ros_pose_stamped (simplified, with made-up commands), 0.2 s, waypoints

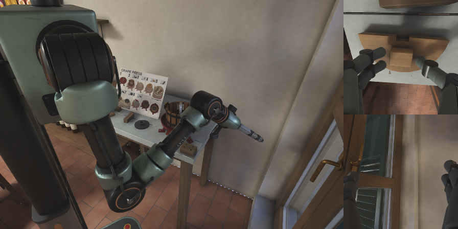R 555 -262 325, 78 -5 -62, 0 100 -8, 126, tips 0 -75 146, 12 74 147, -12 74 147. L 229 631 42, -3 7 -100, 46 -88 -8, 45, tips 0 32 145, 12 -31 147, -12 -31 147. Base. Camera 41 -596 730, 45 72 -53, 86 -52 2
right_pose: {position: {x: 0.5545, y: -0.2616, z: 0.3247}, orientation: {x: -0.017, y: 0.901, z: -0.034, w: 0.433}}
right_gripper: {position: 0.1261}
right_thumb: {thumb_x: 0.0000, thumb_y: -0.0749, thumb_z: 0.1456}
right_index: {index_x: 0.0115, index_y: 0.0736, index_z: 0.1467}
right_middle: {middle_x: -0.0115, middle_y: 0.0736, middle_z: 0.1467}
left_pose: {position: {x: 0.2293, y: 0.6311, z: 0.0425}, orientation: {x: -0.971, y: -0.237, z: 0.008, w: 0.039}}
left_gripper: {position: 0.0452}
left_thumb: {thumb_x: 0.0000, thumb_y: 0.0317, thumb_z: 0.1452}
left_index: {index_x: 0.0115, index_y: -0.0306, index_z: 0.1468}
left_middle: {middle_x: -0.0115, middle_y: -0.0307, middle_z: 0.1469}
base: {forward: 0.0000, left: 0.0000, turn_left: 0.000}

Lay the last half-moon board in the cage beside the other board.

right_pose: {position: {x: 0.5546, y: -0.2621, z: 0.3246}, orientation: {x: -0.017, y: 0.901, z: -0.035, w: 0.433}}
left_pose: {position: {x: 0.2293, y: 0.6311, z: 0.0345}, orientation: {x: -0.971, y: -0.236, z: 0.011, w: 0.039}}
left_gripper: {position: 0.0236}
left_thumb: {thumb_x: 0.0000, thumb_y: 0.0256, thumb_z: 0.1460}
left_index: {index_x: 0.0115, index_y: -0.0242, index_z: 0.1468}
left_middle: {middle_x: -0.0115, middle_y: -0.0247, middle_z: 0.1469}
base: {forward: -0.0003, left: -0.0004, turn_left: 0.000}
